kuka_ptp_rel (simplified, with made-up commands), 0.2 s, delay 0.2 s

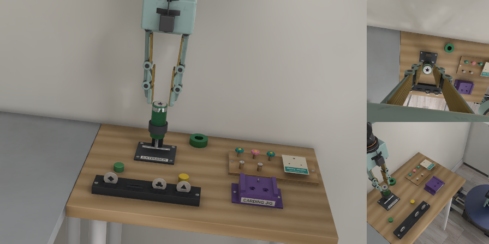R joints 35 45 91 4 46 -128, 730 -471 165, 0 5 -100, -100 0 0, 40. Torso joints 154. Camera 642 822 734, 2 -90 -44, -99 -7 10

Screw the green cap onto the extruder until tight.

PTP_REL {A1 0.32, A2 -1.14, A3 0.40, A4 0.82, A5 -0.10, A6 9.66}
GRIP(63.6)
